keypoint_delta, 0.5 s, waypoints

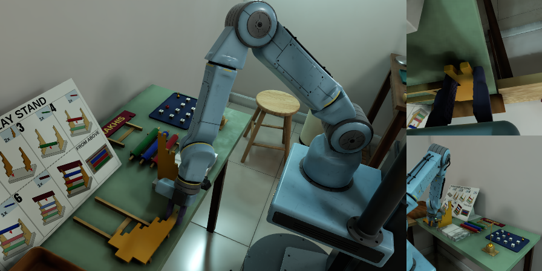R -4 689 532, -19 91 -37, 89 0 -46, 22. Base. Camera 711, 6 61 79, 100 -9 0

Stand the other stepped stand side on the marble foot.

R501328533536503486483492492 B500500500
